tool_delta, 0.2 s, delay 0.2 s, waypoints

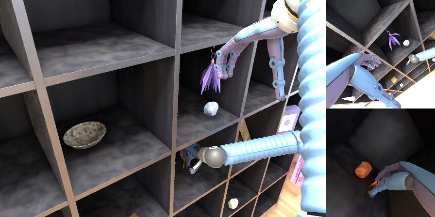R 126 865 929, -16 92 35, -47 -39 79, 28, tips 15 21 144, 23 64 142, 6 65 142, -10 63 137. L 196 236 499, 0 100 0, 59 0 -81, 116, tips 15 27 139, 23 -111 142, 6 -111 142, -10 -112 137. Camera 914, 0 52 85, 100 -1 0

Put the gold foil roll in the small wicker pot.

R500500500500500499484t500506500i499496499m501500500r500496500 L501500500500500500500
